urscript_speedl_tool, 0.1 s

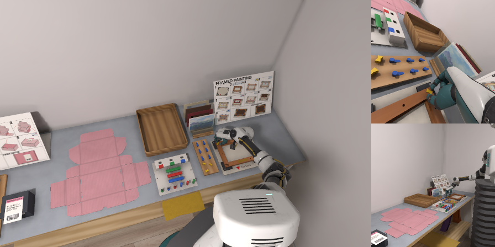R 279 1247 739, -6 100 3, -84 -7 54, 5, tips 15 32 124, 16 61 125, 6 45 66, -10 42 58, -22 41 52. Base. Camera 1292, 5 82 57, 100 -6 0

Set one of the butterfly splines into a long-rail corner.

speedl(in_tool([0.002, -0.033, -0.033, 0.38, 0.00, 0.01]), a=5)
rq_move(233)
set_thumb([0.000, 0.014, 0.006])
set_index([0.000, 0.000, 0.000])
set_middle([0.001, -0.001, 0.011])
set_ring([0.000, -0.002, 0.018])
set_little([0.002, -0.005, 0.013])
set_base([0.000, 0.000, 0.00])
